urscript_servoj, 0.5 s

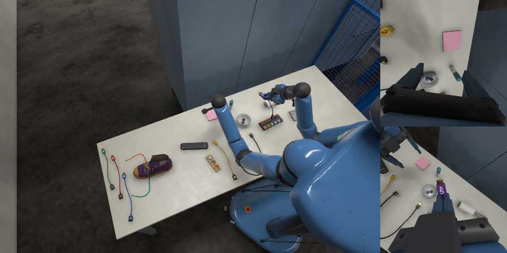R joints -23 18 132 0 -111 -27, 520 -29 276, 58 25 -78, 67 -69 28, 6. L joints 5 24 99 18 -109 -106, 603 196 150, 25 -27 -93, 90 -28 33, 94. Torso joints 712. Base. Camera -2 603 1250, 46 -16 -87, -38 -92 -4
servoj([-0.3994, 0.3157, 2.3055, 0.0028, -1.9439, -0.4634]) # right
rq_move(239) # right
servoj([0.0867, 0.4271, 1.7341, 0.3118, -1.9054, -1.8456]) # left
rq_move(0) # left
set_torso([0.712])
set_base([0.000, 0.000, 0.0000])

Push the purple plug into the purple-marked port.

rq_move(254) # right
servoj([0.1000, 0.5076, 1.5713, 0.4166, -1.9119, -2.1942]) # left
set_base([0.000, 0.000, 0.0002])
